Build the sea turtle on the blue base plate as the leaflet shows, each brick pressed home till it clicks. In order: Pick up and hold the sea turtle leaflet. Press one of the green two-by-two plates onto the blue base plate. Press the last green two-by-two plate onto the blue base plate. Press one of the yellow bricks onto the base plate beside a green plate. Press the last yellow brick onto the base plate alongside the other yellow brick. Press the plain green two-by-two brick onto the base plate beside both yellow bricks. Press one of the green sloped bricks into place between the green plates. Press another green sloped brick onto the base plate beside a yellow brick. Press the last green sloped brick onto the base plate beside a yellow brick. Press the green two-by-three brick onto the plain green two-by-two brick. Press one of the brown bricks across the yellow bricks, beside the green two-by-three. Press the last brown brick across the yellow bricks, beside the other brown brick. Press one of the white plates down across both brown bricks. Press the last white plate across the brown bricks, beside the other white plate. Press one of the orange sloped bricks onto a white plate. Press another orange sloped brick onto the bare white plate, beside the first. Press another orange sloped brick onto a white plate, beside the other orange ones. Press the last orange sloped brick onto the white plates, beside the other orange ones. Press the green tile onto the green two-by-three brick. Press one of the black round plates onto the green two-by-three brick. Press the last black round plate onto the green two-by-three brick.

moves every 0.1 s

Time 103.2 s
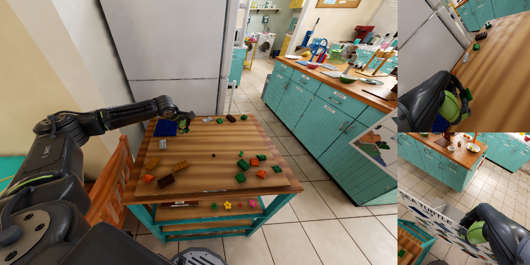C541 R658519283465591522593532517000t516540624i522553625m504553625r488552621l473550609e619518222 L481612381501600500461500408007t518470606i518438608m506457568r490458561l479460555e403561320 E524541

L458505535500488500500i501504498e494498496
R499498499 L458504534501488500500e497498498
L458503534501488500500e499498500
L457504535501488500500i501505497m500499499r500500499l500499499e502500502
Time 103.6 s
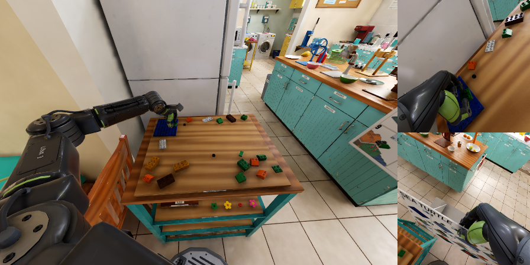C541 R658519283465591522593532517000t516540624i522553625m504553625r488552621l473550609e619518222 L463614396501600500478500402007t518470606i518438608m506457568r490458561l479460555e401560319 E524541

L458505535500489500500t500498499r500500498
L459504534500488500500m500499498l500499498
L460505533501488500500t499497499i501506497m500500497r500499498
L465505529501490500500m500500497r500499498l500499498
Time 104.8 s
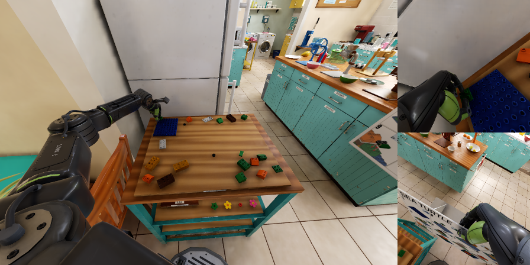C541 R658518283465591522593532517000t516540624i522553625m504553625r488552621l473550609e619518222 L437620419500600501503501400008t518470607i518439608m506456566r490458559l479459553e408563323 E524541

L499499499
L499499498
L500500498
hold
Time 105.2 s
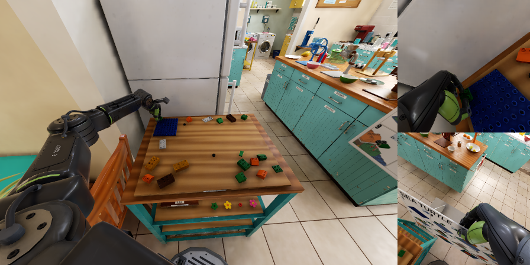C541 R658518283465591522593532517000t516540624i522553625m504553625r488552621l473550609e619518222 L437620419500600501503501400008t518470607i518439607m506456568r490458560l478460554e407563323 E524541

L500499499
hold
L499498499500500499500
L499501499498501499500
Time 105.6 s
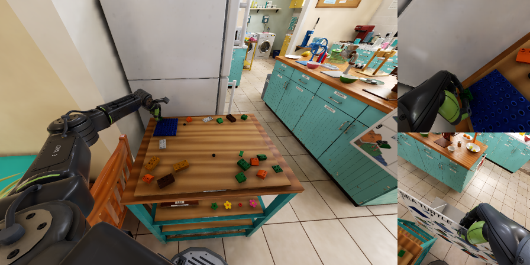C541 R658518283465591522593532517000t516540624i522553625m504553625r488552621l473550609e619518222 L437620419501600501503501400008t518470607i518439607m506456568r490458560l478460554e407563323 E524541

L497505500495503500500
L498507500495504500500
L499508500
L500506499
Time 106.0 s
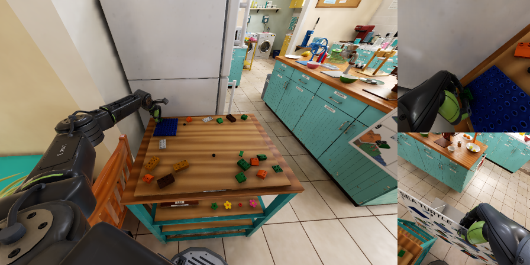C541 R658518283465591522593532517000t516540624i522553625m504553625r488552621l473550609e619518222 L436624419501600495499495400008t518470607i518439607m506456568r490458560l478460554e410564324 E524541

L500502499
L500500499
L499500499
L499500499
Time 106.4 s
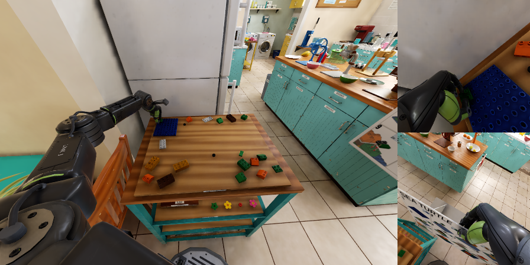C541 R658518283465591522593532517000t516540624i522553625m504553625r488552621l473550609e619518222 L436624419501600495499495400008t518470607i518439607m506456568r490458560l478460554e411565324 E524541

hold
hold
L500501499
L500504499
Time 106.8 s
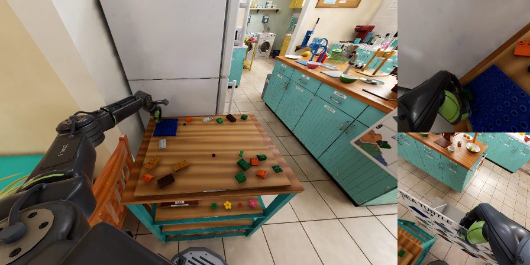C541 R658518283465591522593532517000t516540624i522553625m504553625r488552621l473550609e619518223 L436624419501600495499495400008t518470607i518439607m506456568r490458560l478460554e411565325 E524541

L499507499
L499509498t500498498
L499510498
L499510499t500498498i501504499m500500499r500500499l500499499
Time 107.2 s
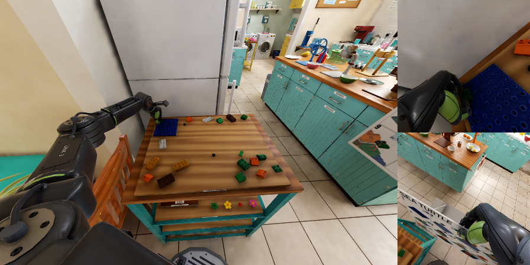C541 R658518284465591522593532517000t516540624i522553625m504553625r488552621l473550609e618518223 L436626419501600496499496400008t518470606i518438606m506456568r490458560l478460554e411566325 E524541

L499511499t500497499i501505500m500500498r500500498
L499512498m500500497l500499498
L499513498m500500497r500499498
Ll500499498
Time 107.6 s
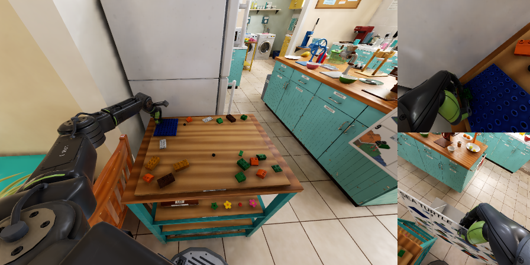C541 R658518284465591522593532517000t516540624i522553625m504553625r488552621l473550609e618518224 L436626420501600497499497400008t518470606i518438606m506456564r490458558l478459552e411566326 E524541

Lm500499498r499499498
hold
hold
L499507498t500498499i500503500
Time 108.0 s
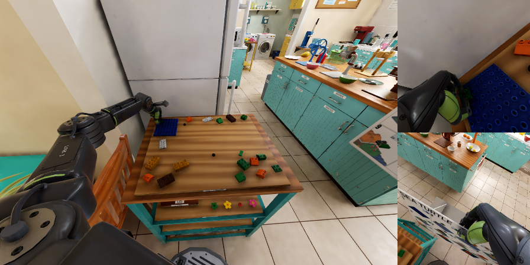C541 R658518284465591522593532517000t516540624i522553625m504553625r488552621l473550609e618518224 L436626420501600497499497400008t518470606i518438606m506455563r489457556l478458551e411566326 E524541

L500501499t501500500i500501500m500501501r501500501
L500495499t500503500i500498500
L500489499t500505501i500496500
L499479498
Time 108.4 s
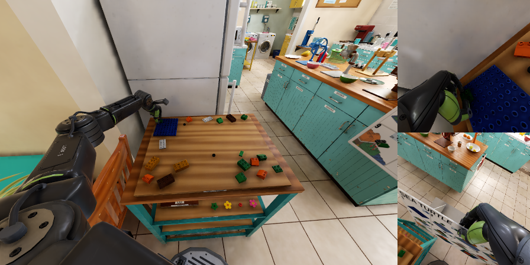C541 R658518284465591522593532517000t516540624i522553625m504553625r488552621l473550609e619518222 L436624418501600495499495400012t518473607i518436606m506456564r491457557l478458551e410565324 E524541

L501475497t499502500i499497501m500501504r499501502l500500502
L508482493500501500500i499498501m500500506r500503504l501502505
L518493488500504500500m500500506r500503504l501503504
L530498482500508500500m500500506r500502504l501502504
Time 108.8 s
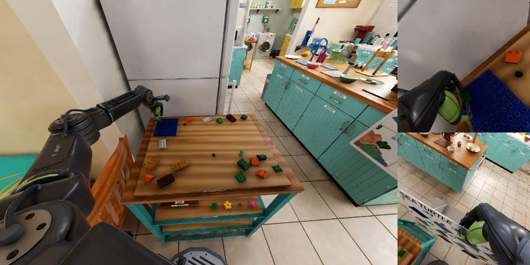C541 R658518283465591522593532517000t516540624i522553625m504553625r488552621l473550609e619518222 L442617415500600495495495400015t517475607i517433607m506456570r490460561l479461556e408563323 E524541

L540499477500512500500i500499500l500500503e495499496
L544499473500513500500m500500503r500500502l500500503e497498498
L544498473500512499500r500500502e499498499
L545498473500512499500r500500502
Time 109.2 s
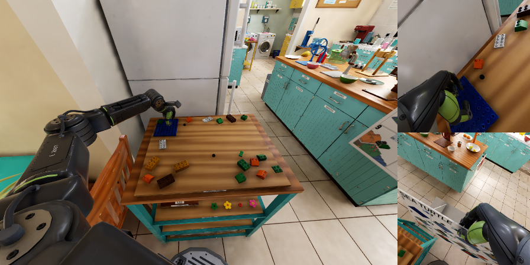C541 R658519283465591522593532517000t516540624i522553625m504553625r488552621l473550609e619518222 L461617404500600496477496403015t517475607i517432607m506456574r490461564l478461559e406563322 E524541

L545498473500512500500
L545498473500512500500r500499501
L544498473500512499500r500499501l500500501
L544498473500512499500
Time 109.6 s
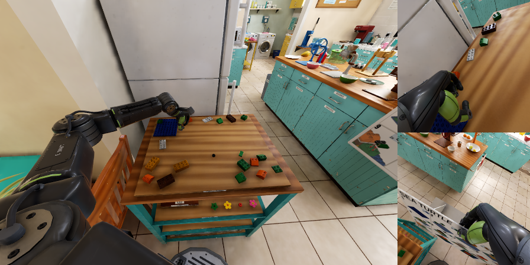C541 R658519283465591522593532517000t516540624i522553625m504553625r488552621l473550609e619518222 L480617393499600496460496409015t517475607i517432607m506456574r490460566l478461559e409564324 E524541

L544498473500512500500e516500509
L544498473500512500500e517499509
L544498474500512499500e519501509
L544498474500512499500e521502509
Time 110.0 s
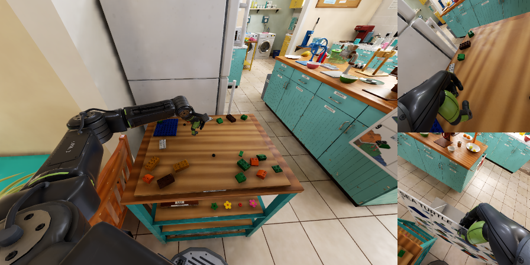C541 R658519283465591522593532517000t516540624i522553625m504553625r488552621l473550609e619518222 L500616381499600497444497417015t517475607i517432607m506456574r490460566l478461560e416564328 E524541

L543498473500512500500e523502509
L543498473500512500500e525501509
L544498474500512499500
L544498474500512499500
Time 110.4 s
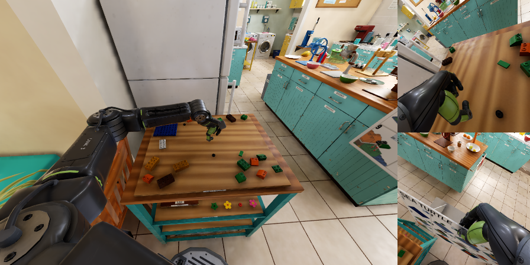C541 R658519283465591522593532517000t516540624i522553625m504553625r488552621l473550609e618518222 L519616370498600497430497429015t517475607i517432607m506456574r490460566l478461560e427564331 E524541

L543498474500512499500
L543498473500512499500
L543498473500512499500
L543498474500512499500e535501503
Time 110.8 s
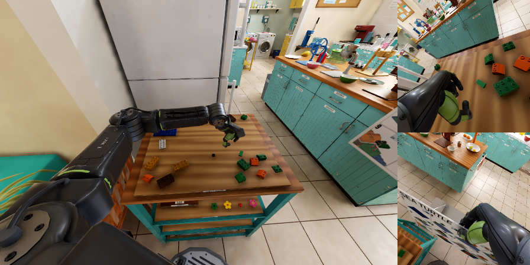C541 R658518283465591522593532517000t516540624i522553625m504553625r488552621l473550609e618518222 L536615360499600497419497441015t517475607i517432607m506456574r490460566l478461560e441566334 E524541

L543498474500512499500e539498502
L543497474500512499500
L543497473500512499500
L544498473500512499500
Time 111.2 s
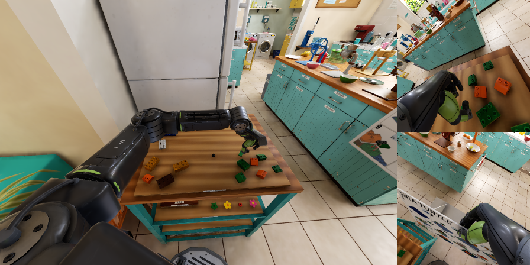C541 R657519283465591522593532517000t516540624i522553625m504553625r488552621l473550609e618518222 L558615347499600497409498459015t517475607i517432607m506456574r490460566l478461560e457566334 E524541

L543498474501511499500
L543498474501512499500
L542498474500512499500e543500487
L536499477500511499500e538498487
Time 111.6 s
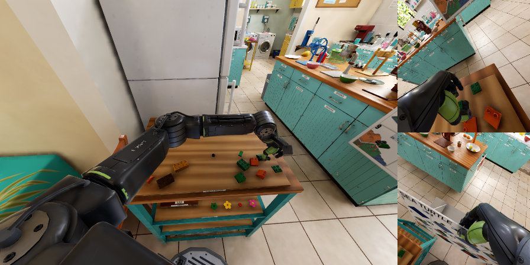C541 R657519283465591522593532517000t516540624i522553625m504553625r488552621l473550609e618518222 L577615336499600498403498476015t517475607i517432607m506456574r490460566l478461560e475567329 E524541

L527501483501508499500
L516505490
L506507495500501500500
L500504498
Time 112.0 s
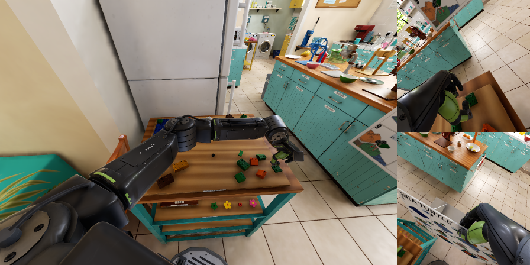C541 R657518284465591522593532517000t516540624i522553625m504553625r488552621l473550609e618518223 L583617332499600498402498481015t517475607i517432607m506456574r490460566l478461560e483567326 E524541

hold
L499499499
hold
L498500499
L497508501501500499500
